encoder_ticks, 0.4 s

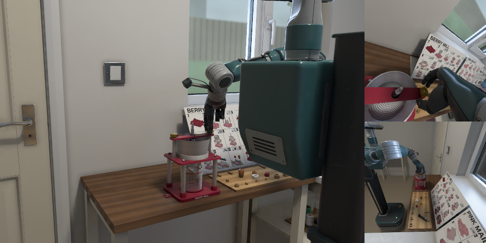R joints 112 34 -109 122 69 -92 116, 493 -76 222, 0 0 -100, 87 -49 0, 37, tips 16 21 124, 24 73 125, 6 73 125, -10 41 61, -22 40 55. Torso joints 667. Base. Camera -410 549 445, 86 -49 -18, -49 -87 2
3323,2440,814,3431,2830,1007,3369,37,16,21,124,24,73,125,6,73,125,-10,41,61,-22,40,55,667,0,0,2048

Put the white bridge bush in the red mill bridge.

3328,2444,816,3432,2835,1005,3364,37,15,21,124,23,72,126,6,73,125,-10,41,66,-21,39,59,667,0,0,2048
